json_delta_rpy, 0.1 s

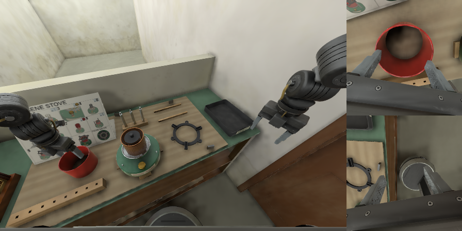R 400 -360 284, 0 0 -100, -77 -64 0, 79. L 384 482 137, 0 0 -100, -7 -100 0, 91. Base. Head 0 45. Camera 131 0 652, 70 0 -71, 0 -100 0

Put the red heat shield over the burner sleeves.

{"left": {"position": {"x": 0.1, "y": -0.2, "z": -5.3}}}
